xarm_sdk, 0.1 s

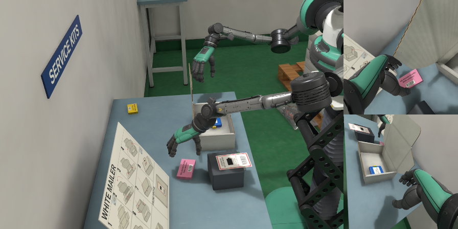R 498 -241 994, -5 18 -98, 70 71 9, 60, tips 15 9 125, 21 84 125, 4 85 125, -13 85 121, -28 86 109. L 611 209 934, 0 0 -100, -98 22 0, 75, tips 15 -2 125, 21 -92 125, 4 -91 125, -12 -92 122, -28 -93 108. Base. Camera 600 1315 1830, 4 -83 -55, -100 0 -7
right.set_servo_cartesian([498.5, -241.3, 994.5, 174.5, -9.5, 136.1])
right.set_gripper_position(531)
right.move_thumb(15.1, 9.5, 124.7)
right.move_index(20.8, 84.2, 125.5)
right.move_middle(4.4, 84.6, 125.2)
right.move_ring(-12.6, 84.8, 121.4)
right.move_little(-27.8, 86.5, 109.4)
left.set_servo_cartesian([611.1, 209.3, 934.1, 179.8, -0.2, -102.8])
left.set_gripper_position(660)
left.move_thumb(15.0, -2.0, 124.5)
left.move_index(21.4, -91.7, 125.4)
left.move_middle(3.7, -91.4, 125.5)
left.move_ring(-12.5, -92.1, 121.9)
left.move_little(-27.6, -93.3, 107.7)
base.move(0.0, 0.0, 0.0)

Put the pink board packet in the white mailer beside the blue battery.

right.set_servo_cartesian([499.0, -241.6, 994.4, 174.5, -9.5, 136.1])
right.set_gripper_position(534)
right.move_thumb(15.2, 9.2, 124.7)
right.move_index(20.8, 84.0, 125.5)
right.move_middle(4.4, 84.8, 125.2)
right.move_ring(-12.6, 84.6, 121.4)
left.set_servo_cartesian([614.3, 214.8, 904.8, 179.8, -0.2, -102.8])
left.set_gripper_position(662)
left.move_thumb(15.1, -1.7, 124.5)
left.move_index(21.5, -91.9, 125.4)
left.move_middle(3.7, -91.2, 125.4)
left.move_ring(-12.5, -91.9, 121.9)
left.move_little(-27.6, -93.4, 107.9)
base.move(0.1, 0.1, 0.0)
